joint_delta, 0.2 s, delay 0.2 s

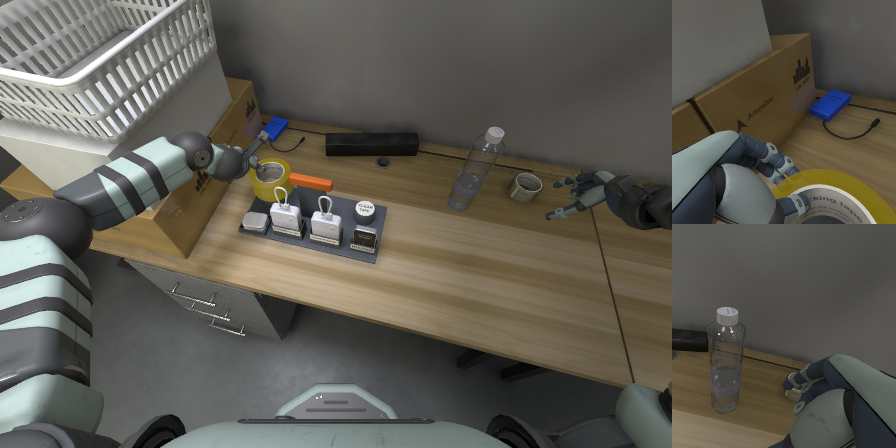R joints 149 21 -48 116 -49 6 5, 474 -402 984, 28 50 -82, 86 -50 -1, 48, tips 12 -2 105, 12 81 105, 5 37 62, -9 34 55. L joints 83 36 87 75 45 32 -5, 680 195 856, 34 -45 -83, -70 -70 10, 12, tips 13 -27 104, 20 -51 105, 5 -52 104, -8 -36 47. Torso joints 702. Base. Head 0 56. Camera 126 -1 1423, 56 0 -83, 0 -100 0

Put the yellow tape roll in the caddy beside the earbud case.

R500500500500500500500499t500500500i500500500m500499499r500500500 L492499483509479525493488t504471486i498513495m500514493r500500500 B500500500 E500499
